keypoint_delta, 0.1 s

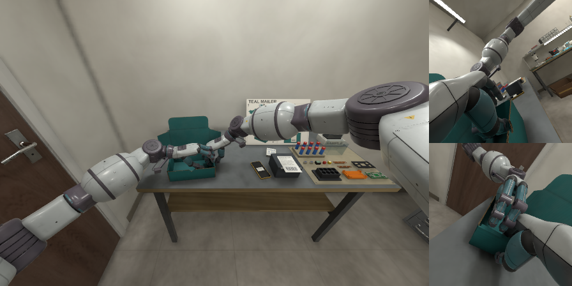R -9 532 588, -9 100 1, -100 -9 -1, 6, tips 22 47 151, 31 71 154, 6 75 153. L -40 480 527, 66 75 11, -73 67 -14, 49, tips 22 -23 153, 30 -93 154, 6 -93 154. Base. Head 0 34. Camera 558, 0 57 83, 100 0 0

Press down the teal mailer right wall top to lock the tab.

R499502500495500499506501499t501523491i498480491m500492496 L502504498502497500496503499t500500500i500499500 B500500500 E499500
